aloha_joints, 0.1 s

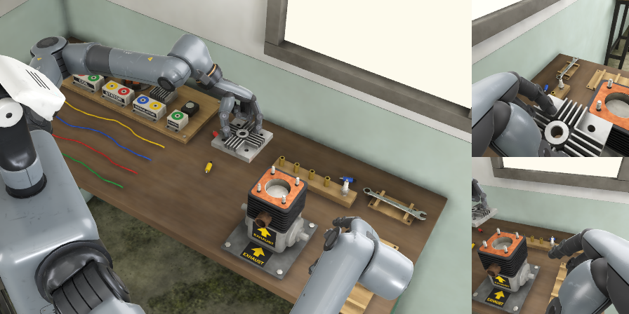R joints 22 72 6 109 112 -81 15, 515 -277 279, -27 49 -83, 88 48 0, 71, tips 16 -13 122, 29 105 124, 6 44 75, -13 40 66. L joints 44 73 -33 126 77 -62 62, 550 119 234, -13 -45 -88, -99 15 7, 31, tips 16 -14 124, 26 -77 125, 6 -45 63, -14 -43 57. Torso joints 607. Base. Camera 13 -780 1219, 35 60 -72, 87 -48 2
[0.768, 1.274, -0.570, 2.207, 1.338, -1.086, 1.088, 0.32, 0.016, -0.014, 0.124, 0.026, -0.077, 0.125, 0.006, -0.045, 0.063, -0.014, -0.043, 0.057, 0.377, 1.253, 0.110, 1.896, 1.946, -1.417, 0.255, 0.74, 0.016, -0.013, 0.122, 0.029, 0.105, 0.124, 0.006, 0.044, 0.075, -0.013, 0.040, 0.066, 0.607, 0.000, 0.000, 0.000]

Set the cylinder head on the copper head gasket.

[0.794, 1.255, -0.581, 2.207, 1.315, -1.104, 1.129, 0.16, 0.022, -0.047, 0.116, 0.024, -0.047, 0.116, 0.006, -0.045, 0.063, -0.013, -0.042, 0.057, 0.374, 1.253, 0.114, 1.900, 1.947, -1.416, 0.256, 0.74, 0.016, -0.013, 0.122, 0.029, 0.105, 0.124, 0.006, 0.044, 0.075, -0.013, 0.040, 0.066, 0.607, 0.000, 0.000, 0.000]
